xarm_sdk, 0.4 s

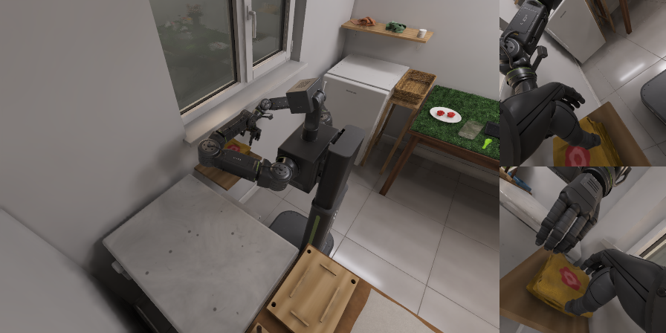R 473 -92 930, 6 42 -90, 15 89 43, 60, tips 13 3 105, 18 76 105, 3 76 105, -11 76 102, -23 77 91. L 382 -39 952, 5 21 -98, -9 97 21, 60, tips 13 -3 104, 18 -75 105, 4 -75 105, -10 -76 102, -22 -75 92. Base. Camera -248 799 1843, 43 -54 -72, -80 -60 -3
right.set_servo_cartesian([472.7, -91.9, 930.2, 154.6, -0.4, 170.6])
right.set_gripper_position(634)
right.move_thumb(12.6, 2.9, 104.5)
right.move_index(17.8, 75.7, 105.2)
right.move_middle(2.9, 75.6, 105.4)
right.move_ring(-10.8, 76.1, 101.7)
right.move_little(-23.5, 77.1, 90.9)
left.set_servo_cartesian([381.9, -38.8, 952.5, 168.0, 3.7, -175.7])
left.set_gripper_position(630)
left.move_thumb(12.9, -3.1, 104.2)
left.move_index(17.9, -75.4, 105.2)
left.move_middle(3.6, -75.5, 105.1)
left.move_ring(-10.5, -75.9, 102.4)
left.move_little(-22.4, -75.0, 91.6)
base.move(0.0, 0.0, 0.0)

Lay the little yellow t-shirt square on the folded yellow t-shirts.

right.set_servo_cartesian([453.6, -98.7, 955.3, 157.5, -4.6, 170.9])
right.set_gripper_position(633)
right.move_thumb(12.6, 3.7, 104.5)
right.move_index(17.7, 75.9, 105.2)
right.move_middle(3.0, 75.8, 105.4)
right.move_ring(-10.8, 76.3, 101.7)
right.move_little(-23.4, 77.0, 90.9)
left.set_servo_cartesian([370.9, -20.8, 982.2, 170.2, 1.4, -175.5])
left.set_gripper_position(634)
left.move_index(17.8, -75.5, 105.1)
left.move_middle(3.7, -75.7, 105.1)
left.move_ring(-10.4, -76.1, 102.3)
left.move_little(-22.8, -77.2, 90.8)
